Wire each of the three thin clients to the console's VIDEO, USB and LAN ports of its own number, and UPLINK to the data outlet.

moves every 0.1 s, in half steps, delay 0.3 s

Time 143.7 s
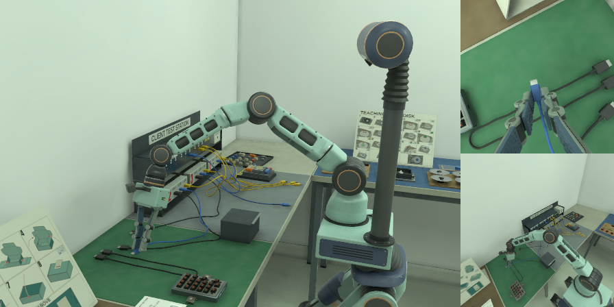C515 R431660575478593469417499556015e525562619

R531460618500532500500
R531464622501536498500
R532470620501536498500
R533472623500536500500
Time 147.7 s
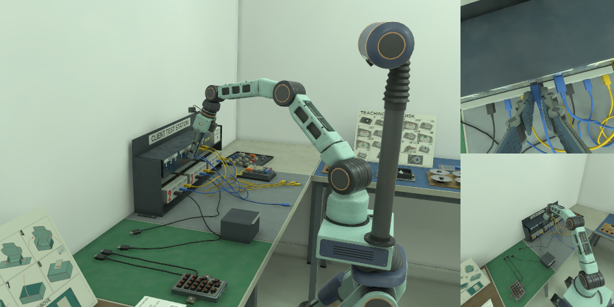C515 R461631722465593512533500594015e551557655

hold
hold
hold
hold
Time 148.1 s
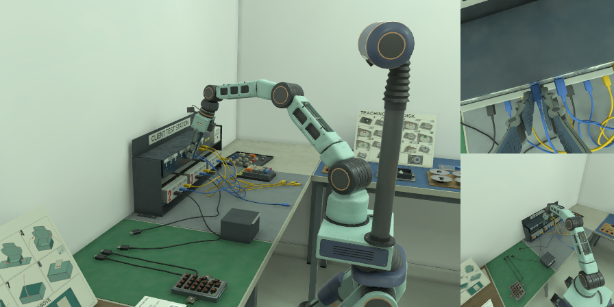C515 R460631722466593512534500594015e549559656

R490500502
R503500499
R505500498
hold
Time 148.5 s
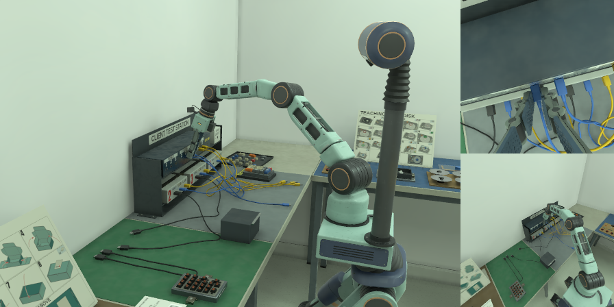C515 R460631722465593512534500594015e549559656

R504498497
hold
hold
R500498500500500500500
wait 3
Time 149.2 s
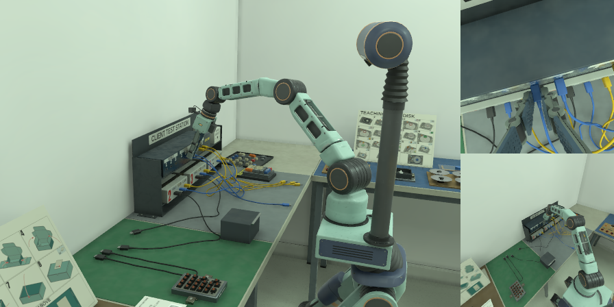C515 R460631722462592514534500594015e552555654

R503498499500500500510
R503500499500500500509
hold
R500500500
R503494499
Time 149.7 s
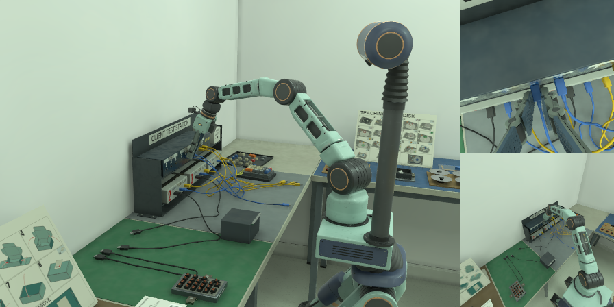C515 R460631722463592514534500594016e552555654

R513482493
R521474482500498500500
R519474463
R507482438498498499506
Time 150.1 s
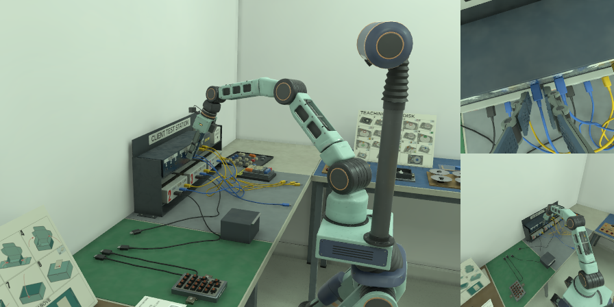C515 R461631722463592514534500594024e552555654

R489498409498496499500
R474512390501494498500
R462522381501492498500
R456528380499492497500
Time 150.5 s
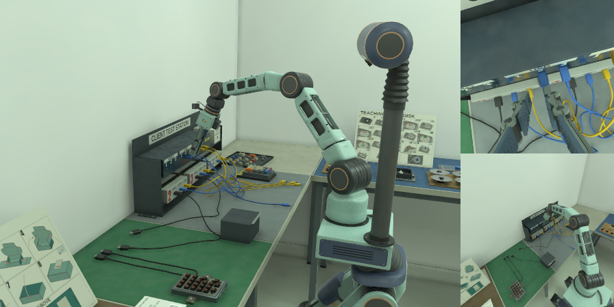C515 R464626714462592513533500594026e557548649

R453534381498490499500
R451536382498490499500
R450536384500490500500
R449538386500490500500
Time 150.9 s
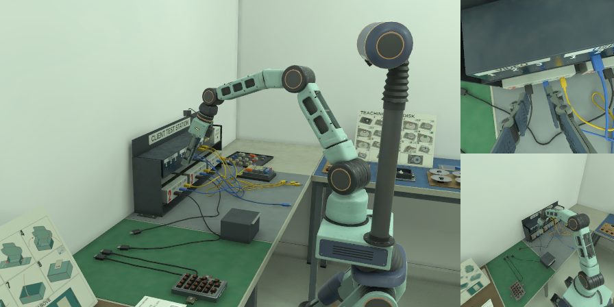C515 R455631686463592511528500596030e555542636

R447540385498490499500
R447540389498490499500
R446542387500490500500
R447542389500490500500
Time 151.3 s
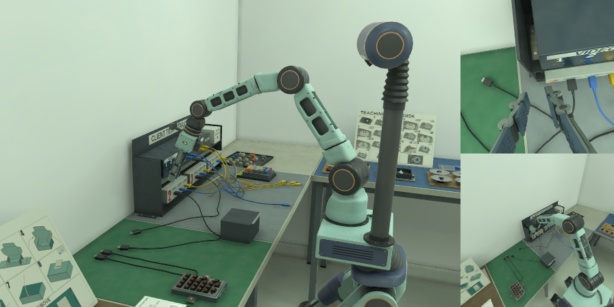C515 R446638664462592509521499598030e550542630

R445544388498490499500
R444546390498490499500
R445546388500490500500
R446546391499492502500
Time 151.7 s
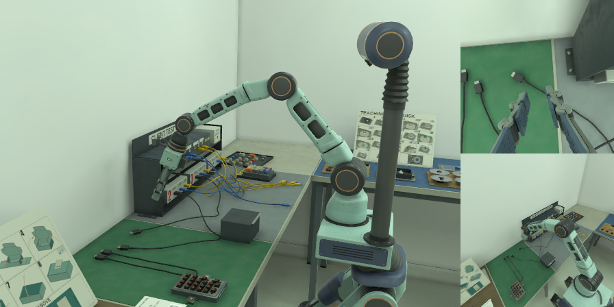C515 R434647639462593506514499599030e540547622

R449546402499494502500
R456542416500494500500
R470532441
R484520469
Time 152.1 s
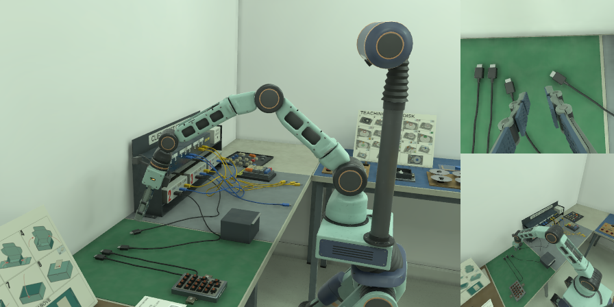C515 R422657615463593503507500600030e528556613

R493508487
hold
hold
hold
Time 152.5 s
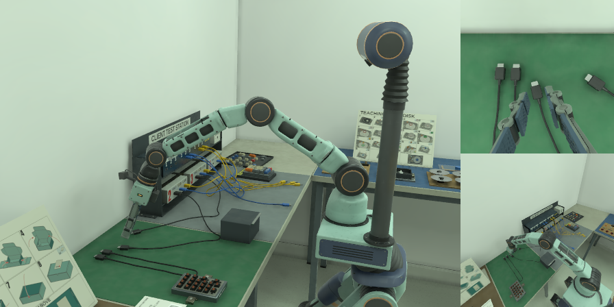C515 R415664602463593502505500600030e521564606

R500512500
R500522500
R502534501
R502538501
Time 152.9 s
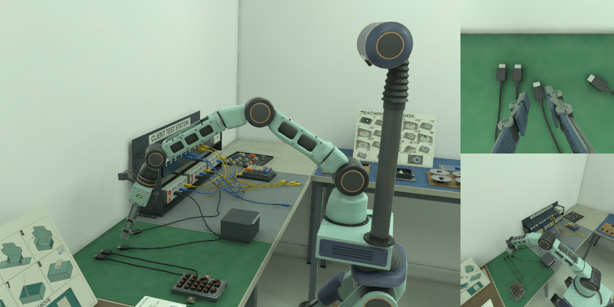C515 R415665601463593502505500600030e521564606

R500536500
R500526500
R500520500
R500516500
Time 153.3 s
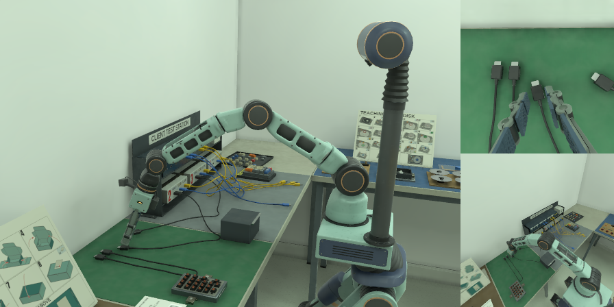C515 R415671602463593502505500600030e519567606

R500510500
R500504500500500500490
R500504500500500500490
R500504500500500500490
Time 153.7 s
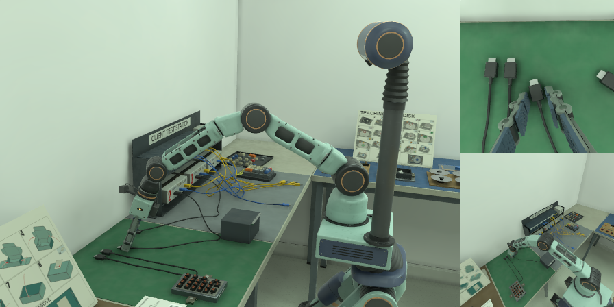C515 R415676601463593502505500600030e518569606

R499504502500500500477
hold
hold
hold
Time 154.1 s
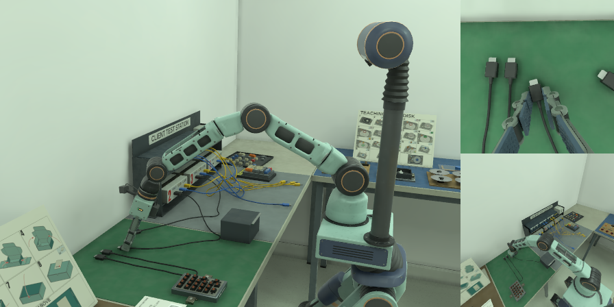C515 R415676601463593502504500600021e518569606

hold
hold
hold
R501488503
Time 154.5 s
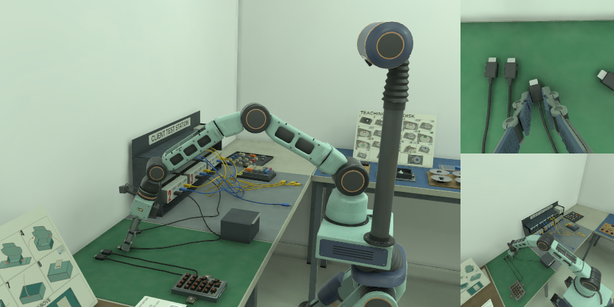C515 R415676601463593501504500600020e518569606

R503468506
R510436519500502500500
R520416535500504500500
R530408556500506500500
R540414575500510500500
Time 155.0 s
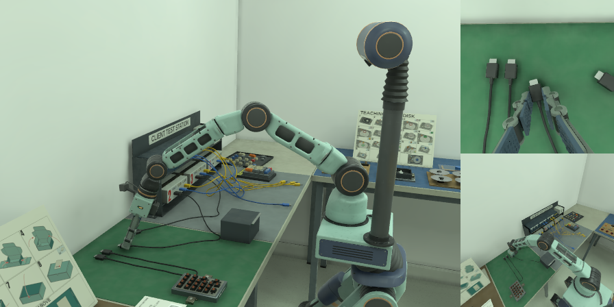C515 R415673602462593502504500600020e519567606

R547424587498512499500
R551434594499512497500
R552444599501510498500
R553452602501512498500
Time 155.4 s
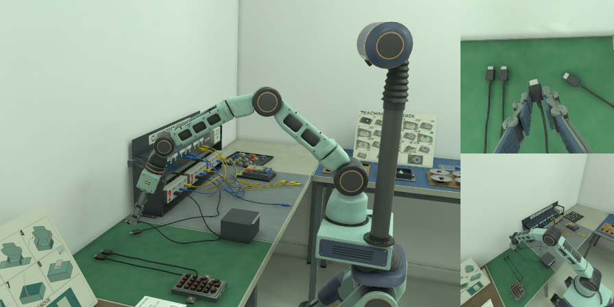C515 R421654613462592504509500600020e529555611

R553458606501514498500
R552464608500512500500
R552468608500512500500
R552470613500512500500
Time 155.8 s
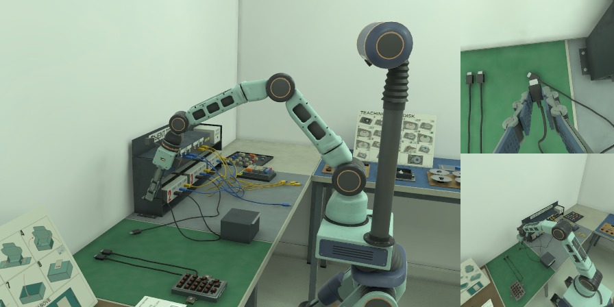C515 R433641635463593506518500598020e540545618

R550476612501512498500
R547482614501510498500
R538488605500508500500
R525494592500506500500
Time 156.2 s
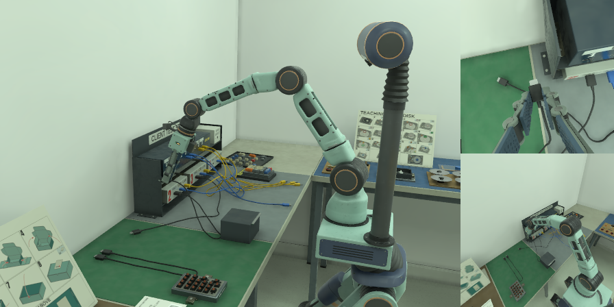C515 R444634658463592510527501596020e549541625

R511500566
R498504544502502501500
R496504521502502501500e497508514
hold
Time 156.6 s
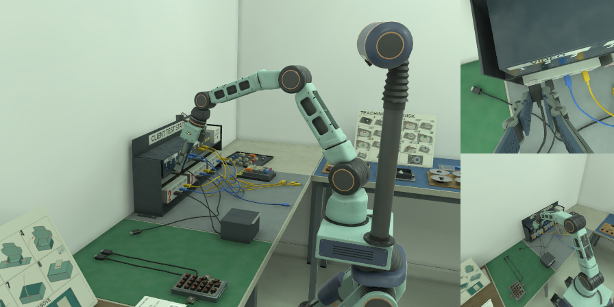C515 R452631681464593512533501594020e552542633

R500498500
hold
hold
R496500500
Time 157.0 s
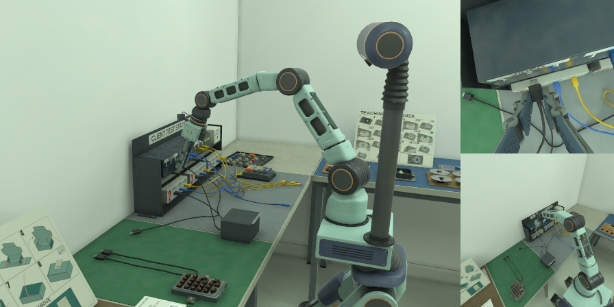C515 R452632687464593513534500594020e552544636

R490500502
R489500503
R489500503
R489500503
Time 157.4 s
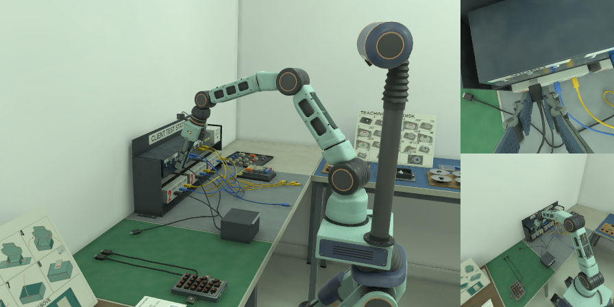C515 R451631687464592513534500594020e551544636

R490500502
R489500503
R487500504
R484498505
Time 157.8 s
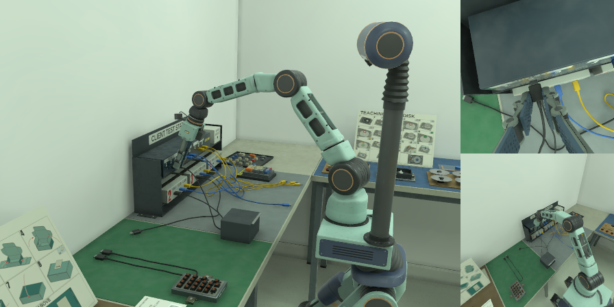C515 R450632688465593512534500594020e549546637

R479498505
R476498508
R473498509
R470498509
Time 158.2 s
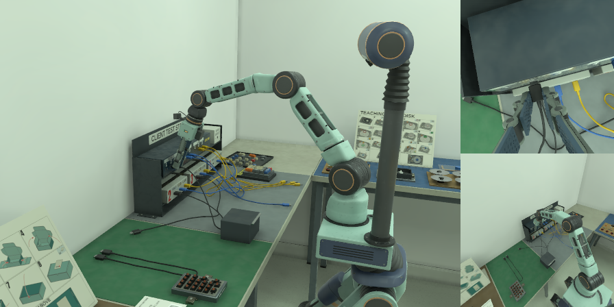C515 R449631688466593512534500594020e548547638

R469498511
R473498509
R476498508
hold
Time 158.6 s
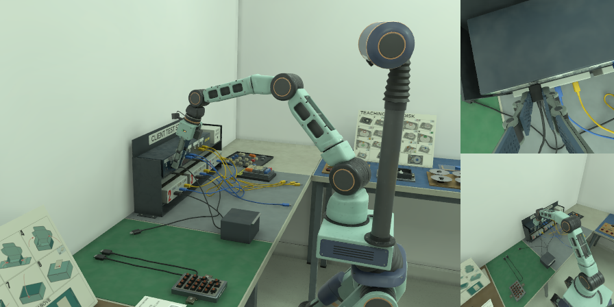C515 R448631688467594511534500594020e546549639

hold
R489500503
R503502499
R505502498
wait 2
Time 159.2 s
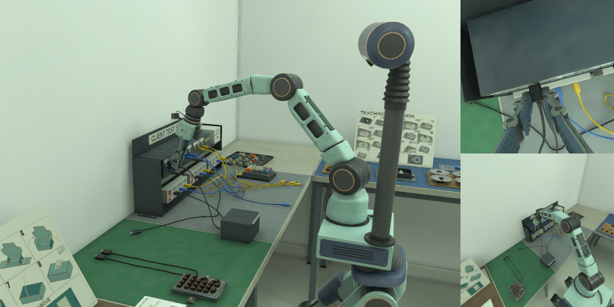C515 R448631688466593512534500594020e546548638

R504500497501500498510
hold
hold
hold
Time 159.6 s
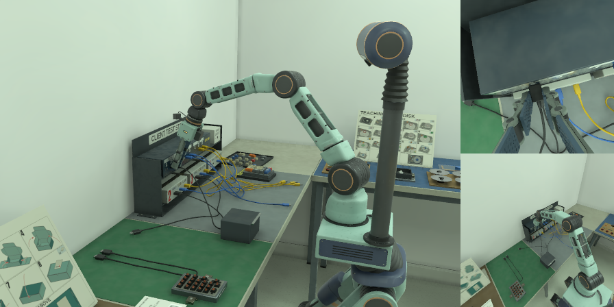C515 R448632688464592513534500594020e548546638

R502498501
R508488497
R517474493
R529460479500496500500
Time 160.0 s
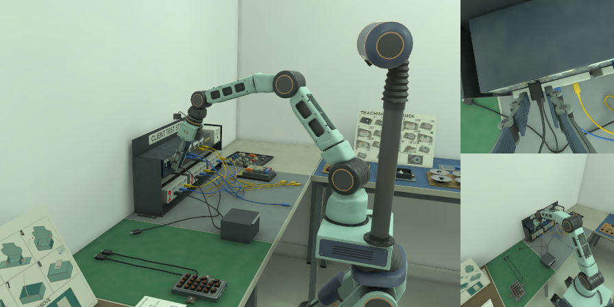C515 R449632688464593513534500594030e548546637

R535456467500490500500
R526470450498484499500
R504492439498480499500
R477522423498472499500
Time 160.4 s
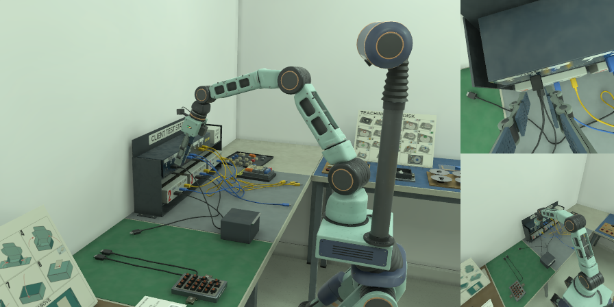C515 R453625685464592513532500595030e552543635

R457544413500462500500
R444560412500456500500
R436570415500452500500
R430576421500448500500
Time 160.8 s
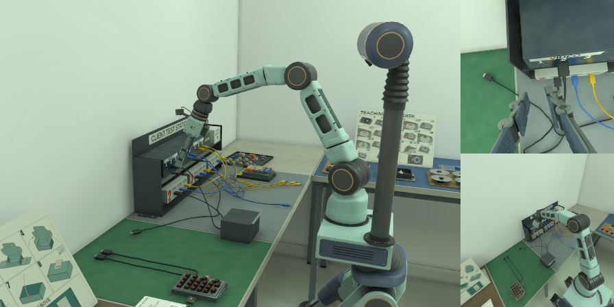C515 R452626670462593505514500599030e557539631

R429578425500448500500
R429578429498452499500
R429578429499454502500
R433578438499460502500
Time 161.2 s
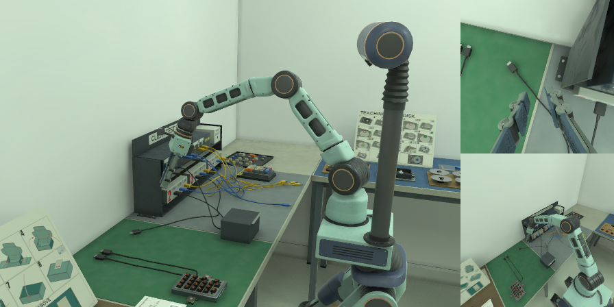C515 R438641653464593492478500597030e546547635

R442572447499468502500
R457554462499480502500
R474534480501490503500
R490514493501496503500
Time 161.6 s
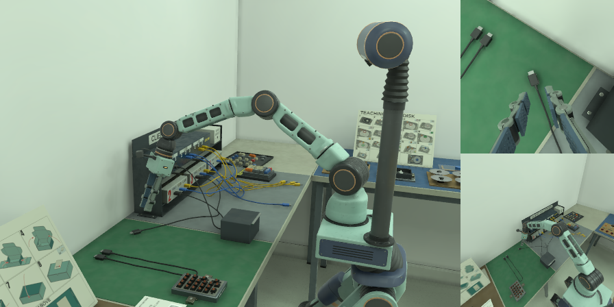C515 R423658638469593480448501585030e530564639

hold
R500500500
hold
R500502500
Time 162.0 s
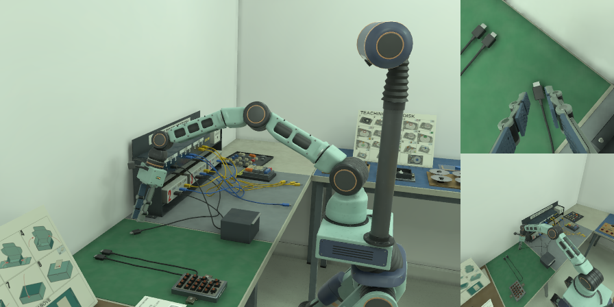C515 R418664634470593478441500581030e523574638

R500512500
R500522500
R500534500
R500538500
R500534500
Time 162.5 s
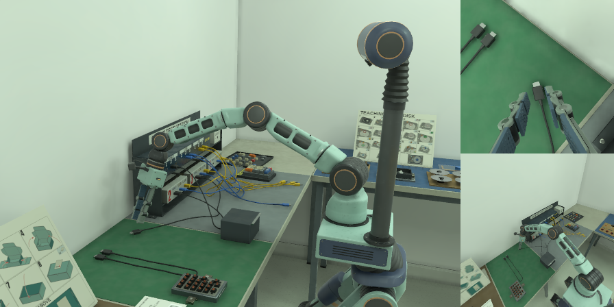C515 R418666634469593478441500581030e523574638

R500526500
R500520500
R499516502
hold
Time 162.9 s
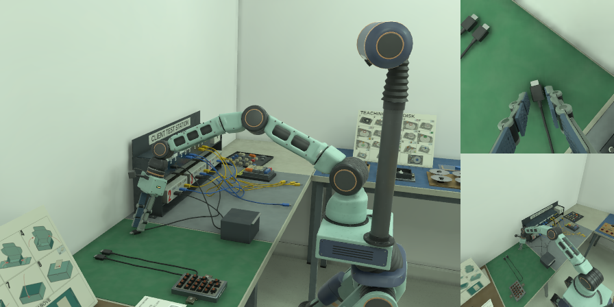C515 R419674634470593478441500581030e522578639

R500504500500500500490
R500504500500500500490
R500504500500500500490
R500504500501500498477
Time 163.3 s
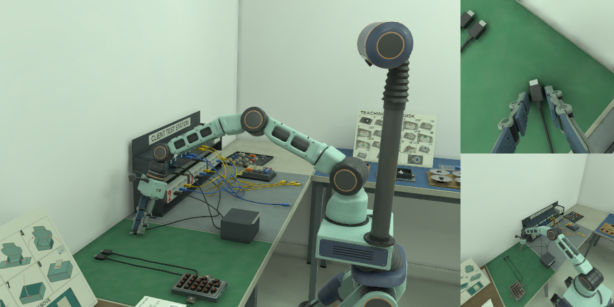C515 R418676634469593478441500581030e521579639

hold
R500504500500500500500
hold
hold
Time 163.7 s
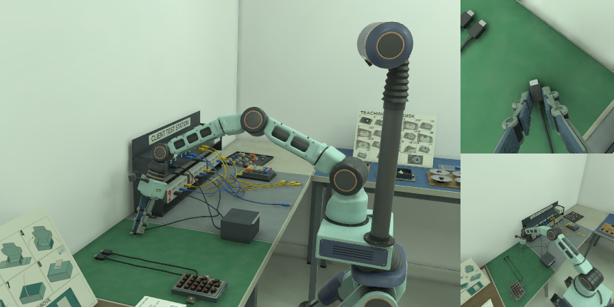C515 R418676634470593478441500581020e521579639

hold
hold
R502488501
R503466504500502500500
R509428509500514500500
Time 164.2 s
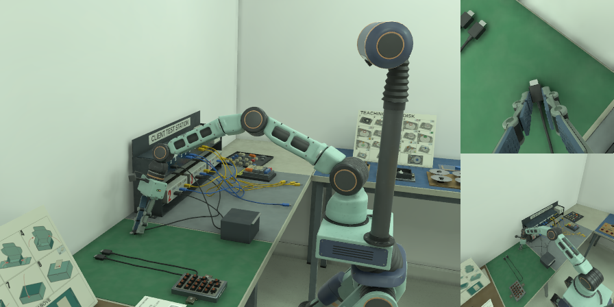C515 R418676634469593478441500581020e521579639

R518402514500528500500
R529388526500542500500
R543388538499554497500
R558396553499560497500
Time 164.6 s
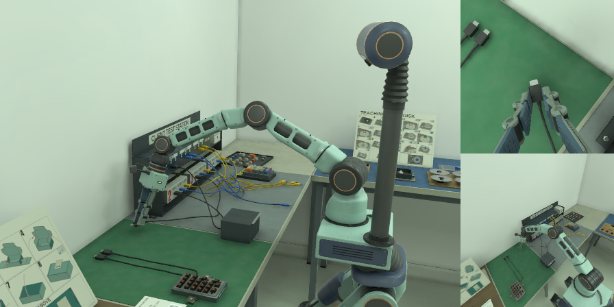C515 R420666635467592480448500585020e524574638

R567406562500564500500
R575420573500564500500
R580432580501560498500
R578450583501550498500
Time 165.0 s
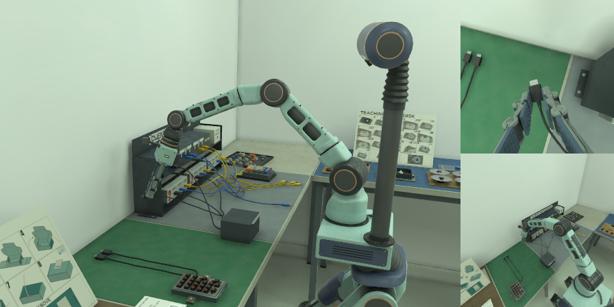C515 R430642645462592494485500599020e537553632

R577460587501540498500
R573472590501524498500
R567482593
R554496600498502499500
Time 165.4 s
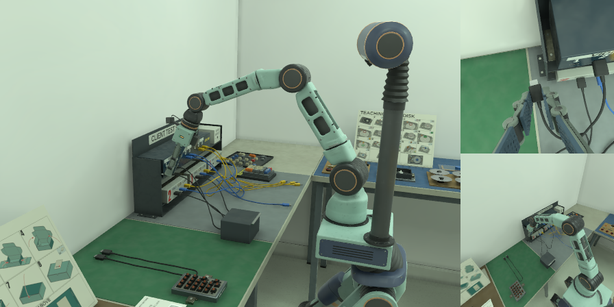C515 R447629662462592510527500596020e551540625

R538508601
R509522588
R481528571
R467526546503500499500
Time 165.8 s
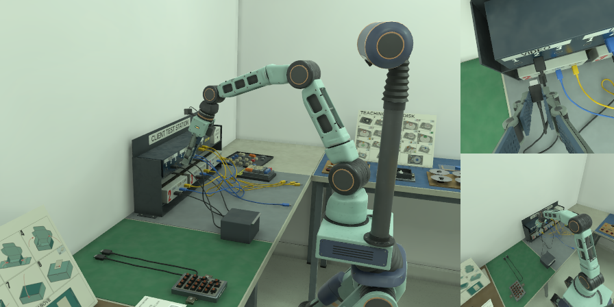C515 R460625683464592512534501594020e559537629

R469520525
R482508509
hold
hold
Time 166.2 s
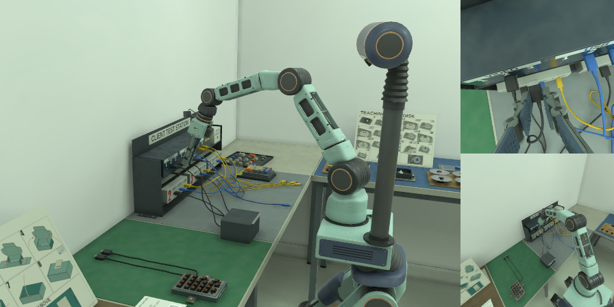C515 R457631696464593512533501594020e553544638

hold
R497500501
R495500502499500502500
R492500503
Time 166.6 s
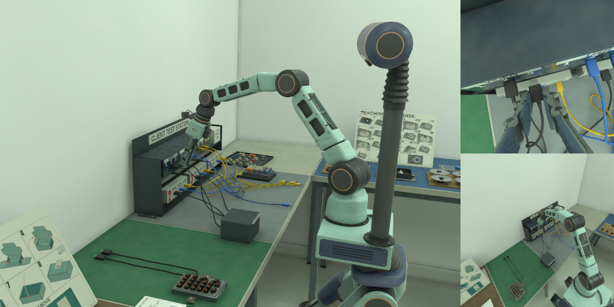C515 R456631697464592513534500594020e551545639

R491500504501502503500
R491500504
R491500504500500500500
R489500503
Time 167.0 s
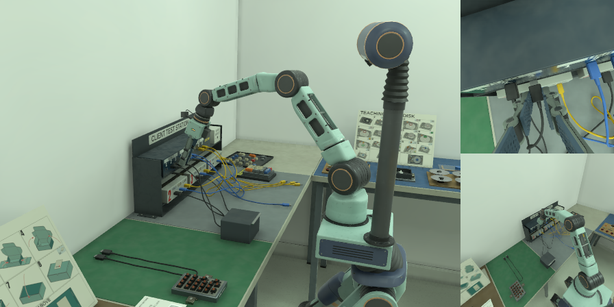C515 R454631697463592513534501594020e551546640

R489498503
R487498504
R482498504
R478498507
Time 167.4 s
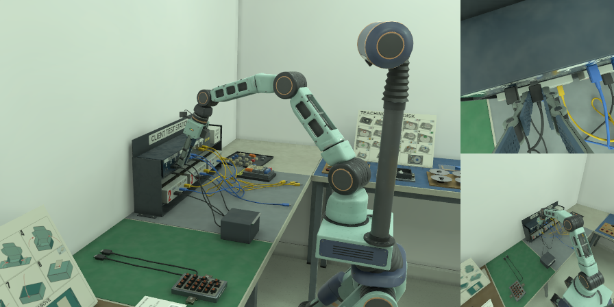C515 R453632698464592513534501594020e549547641

R478498507
R475498509
R472498510
R469498511
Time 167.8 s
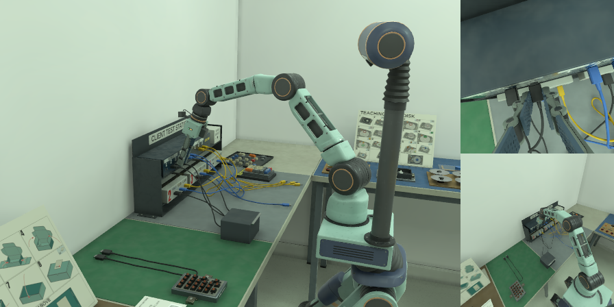C515 R452631698465593512534501594020e548549641

hold
R476498508
hold
hold
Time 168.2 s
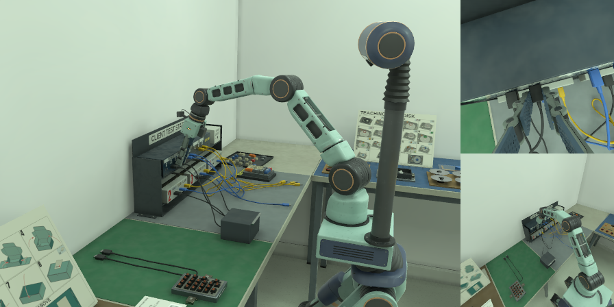C515 R451631699466593511534501594020e546550642

R489500503
R503502499
R505500498
R505500498
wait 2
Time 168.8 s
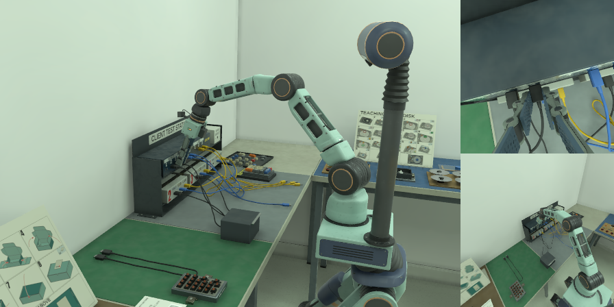C515 R451632698463592513534501594020e548548641

R500498500500500500500
hold
hold
hold
R503500499500500500510
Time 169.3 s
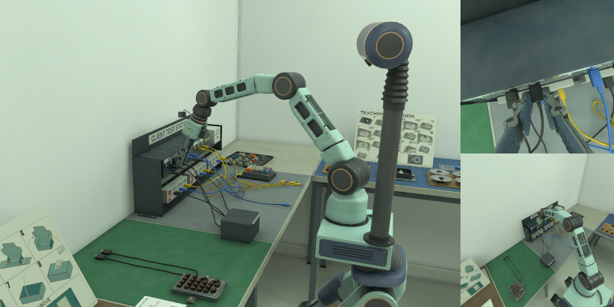C515 R452632698462592513534501594020e549548641

R503500499500500500509
hold
R500500500
R503496499
R512484495
